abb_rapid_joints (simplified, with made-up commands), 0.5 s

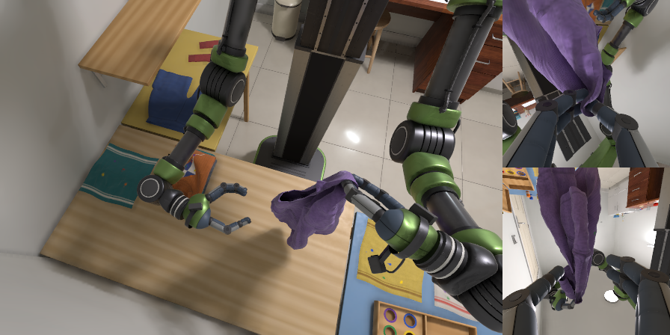R joints 14 25 56 90 -90 168, 560 -118 427, -43 90 -3, -90 -43 -4, 61, tips 0 -41 146, 12 37 147, -12 37 147. L joints 5 36 86 103 -107 165, 525 77 651, -63 -62 -47, 30 -75 59, 0, tips 0 5 146, 12 -5 148, -12 -7 147. Torso joints 844. Base. Camera 727 -52 1081, -39 -11 -91, -30 95 1
T_ROB_R: MoveAbsJ [14.3,24.9,56.2,90.2,-89.7,168.3], v10, fine, tool0;
T_ROB_R: g_MoveTo 61.0;
T_ROB_R: Set_thumb [0.0,-41.0,145.5];
T_ROB_R: Set_index [11.5,37.1,146.7];
T_ROB_R: Set_middle [-11.5,37.3,146.8];
T_ROB_L: MoveAbsJ [5.0,36.0,86.3,102.9,-107.5,165.5], v10, fine, tool0;
T_ROB_L: g_MoveTo 0.0;
T_ROB_L: Set_thumb [0.0,4.6,146.5];
T_ROB_L: Set_index [11.5,-5.5,147.6];
T_ROB_L: Set_middle [-11.5,-7.0,147.4];
Set_torso [844.5];
Set_base [0.0,0.0,0.0];

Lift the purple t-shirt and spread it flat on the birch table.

T_ROB_R: MoveAbsJ [11.2,23.4,58.0,92.7,-87.4,167.2], v60, fine, tool0;
T_ROB_R: g_MoveTo 46.2;
T_ROB_R: Set_thumb [0.0,-34.1,145.5];
T_ROB_R: Set_index [11.5,32.9,146.7];
T_ROB_R: Set_middle [-11.5,32.2,146.8];
T_ROB_L: Set_thumb [0.0,-20.8,131.3];
T_ROB_L: Set_index [11.5,14.6,137.3];
T_ROB_L: Set_middle [-11.5,12.6,137.0];
